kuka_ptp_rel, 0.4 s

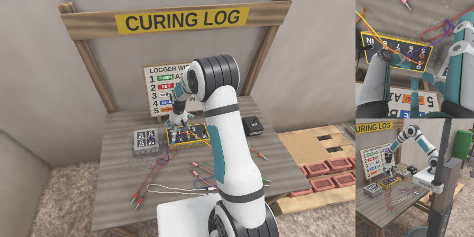R joints -6 43 99 0 37 -40, 607 63 181, 1 0 -100, 68 73 0, 35, tips 0 -26 132, 111 -36 131, 15 20 132, -15 20 132, -113 -36 129. Torso joints 884. Base. Camera 19 175 976, 63 -12 -76, -18 -98 0

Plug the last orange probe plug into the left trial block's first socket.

PTP_REL {A1 11.33, A2 -2.88, A3 6.78, A4 0.44, A5 -3.74, A6 -23.41}
GRIP(39.3)
SET_thumb({thumb_x 0.0, thumb_y 1.6, thumb_z 0.0})
